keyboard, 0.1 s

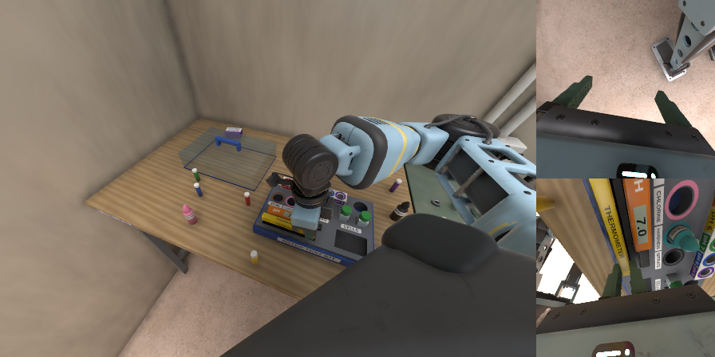R 102 393 213, 17 98 -6, 36 -1 93, 15. L -193 918 -332, -14 94 30, 96 21 -19, 110. Base. Camera 1268, 0 71 70, 100 0 0

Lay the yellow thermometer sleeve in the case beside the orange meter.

R> f3 w1 x5
